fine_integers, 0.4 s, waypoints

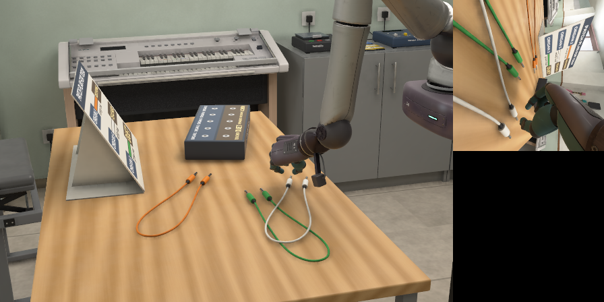R 433 -100 43, -29 -67 -68, 92 -39 0, 9, tips 15 29 124, 16 64 125, 6 43 74, -10 40 66, -22 39 59. Base. Camera 872 1288 615, -19 -92 -34, -98 21 -3
43265,-10026,4256,21154,13945,-9212,946,1531,2900,12385,1559,6359,12476,621,4333,7407,-990,3991,6578,-2169,3904,5928,0,0,0

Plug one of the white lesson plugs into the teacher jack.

43082,-9880,1048,20456,14728,-8949,950,1535,2866,12386,1533,6511,12523,624,4331,7470,-990,3991,6651,-2069,3904,5928,-17,21,0
